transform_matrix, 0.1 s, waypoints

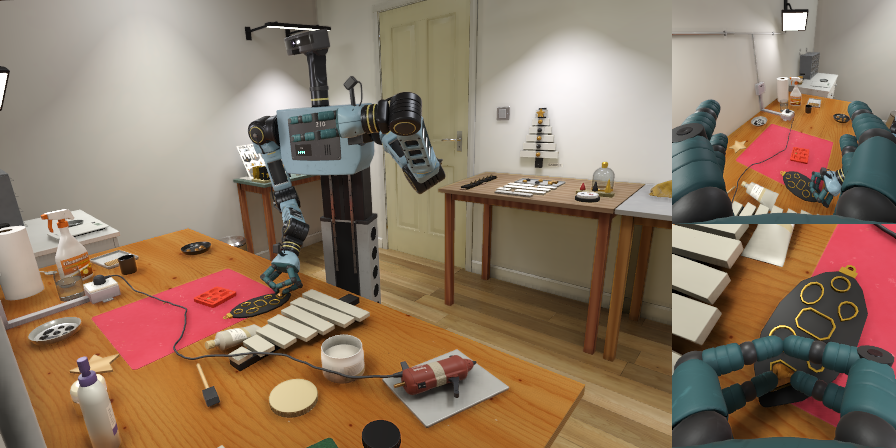R 449 19 24, 74 7 -67, 10 -100 0, 0, tips 19 -8 108, 19 7 108, -19 13 110, -19 -13 110. L 529 228 512, 13 -99 -7, -99 -12 -3, 112, tips 19 66 131, 19 -66 131, -19 -66 131, -19 66 131. Base. Camera 1343 714 568, -84 -45 -29, -45 89 -7
right matrix: 0.664 0.096 0.742 0.449 0.064 -0.995 0.072 0.019 0.745 0.000 -0.667 0.024; gripper: 0.000; thumb: 0.019 -0.008 0.108; index: 0.019 0.007 0.108; middle: -0.019 0.013 0.110; ring: -0.019 -0.013 0.110
left matrix: -0.016 -0.992 0.126 0.529 -0.072 -0.124 -0.990 0.228 0.997 -0.025 -0.069 0.512; gripper: 0.112; thumb: 0.019 0.066 0.131; index: 0.019 -0.066 0.131; middle: -0.019 -0.066 0.131; ring: -0.019 0.066 0.131
base: 0.000 0.000 0.000

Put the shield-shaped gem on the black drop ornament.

right matrix: 0.664 0.097 0.742 0.448 0.064 -0.995 0.072 0.019 0.745 0.000 -0.667 0.024; gripper: 0.018; thumb: 0.019 -0.017 0.109; index: 0.019 0.017 0.109; middle: -0.019 0.017 0.109; ring: -0.019 -0.017 0.109
left matrix: -0.017 -0.992 0.126 0.529 -0.072 -0.124 -0.990 0.228 0.997 -0.026 -0.069 0.512
